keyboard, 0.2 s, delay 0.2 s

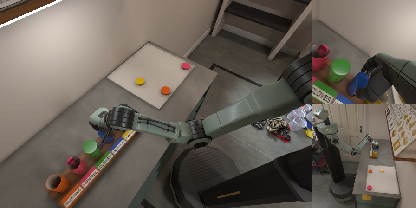R -204 693 313, -2 100 0, -80 -2 60, 51, tips 18 19 149, 31 90 149, 7 90 149, -14 52 68. Base. Camera 822, 3 83 56, 100 -4 0

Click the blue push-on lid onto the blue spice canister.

> x15
